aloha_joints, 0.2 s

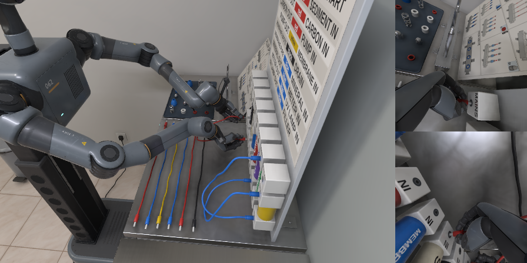R joints 56 15 -67 62 34 -38 -140, 741 93 73, 84 52 -14, -15 -2 -99, 5, tips 15 38 122, 25 59 124, 6 59 124, -13 53 121. L joints 53 48 -70 82 32 -63 -166, 744 241 79, 82 -26 -50, 16 -74 65, 4, tips 16 -38 123, 25 -59 125, 6 -58 125, -13 -50 120. Torso joints 767. Base. Camera 664 -667 791, -10 74 -67, 99 11 -3
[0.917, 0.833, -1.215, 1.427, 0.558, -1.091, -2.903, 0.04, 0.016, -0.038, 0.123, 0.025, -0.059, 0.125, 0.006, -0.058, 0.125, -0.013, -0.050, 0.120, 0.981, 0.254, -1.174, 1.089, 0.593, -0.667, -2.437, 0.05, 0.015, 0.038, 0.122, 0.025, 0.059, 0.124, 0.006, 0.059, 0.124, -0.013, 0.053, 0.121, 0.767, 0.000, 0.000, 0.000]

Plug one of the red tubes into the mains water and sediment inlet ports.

[0.949, 0.821, -1.251, 1.388, 0.581, -1.068, -2.900, 0.00, 0.020, -0.066, 0.110, 0.023, -0.040, 0.117, 0.006, -0.047, 0.120, -0.013, -0.050, 0.120, 1.000, 0.234, -1.177, 1.038, 0.625, -0.647, -2.463, 0.00, 0.020, 0.065, 0.110, 0.024, 0.042, 0.117, 0.006, 0.049, 0.120, -0.013, 0.053, 0.121, 0.768, 0.000, 0.000, 0.000]
